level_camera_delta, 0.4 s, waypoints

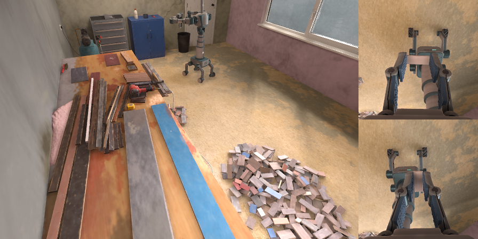R 199 1027 4441, 1 100 0, 73 -1 68, 15. L 23 1024 4267, 0 100 0, 74 0 68, 39. Base. Camera 1950, 0 61 79, 100 0 0

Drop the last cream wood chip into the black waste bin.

R500500500501501500486 L500500500500499500461 B588456483
